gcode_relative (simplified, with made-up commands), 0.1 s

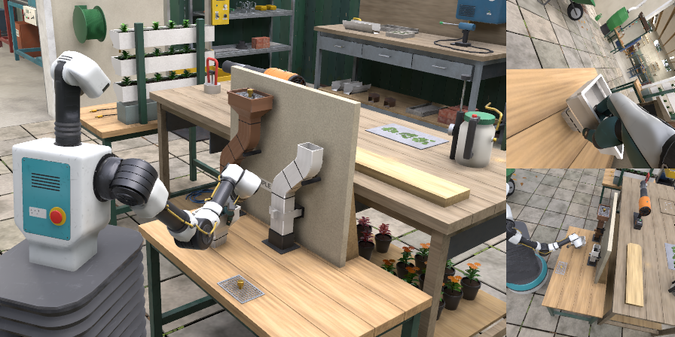R 626 -220 110, 29 -2 -96, 12 99 2, 0, tips 15 38 124, 21 54 126, 4 51 126, -13 51 122, -28 53 109. Base. Camera -1127 -867 1059, 89 28 -37, 31 -95 2

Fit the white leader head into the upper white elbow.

G91 G1 X0.0 Y0.0 Z0.0 A0.0 B0.0 C0.0 S0.5
M100 (thumb) 2.0 12.8 -9.6
M100 (index) -1.0 -7.3 -4.3
M100 (middle) 1.0 -3.3 -2.2
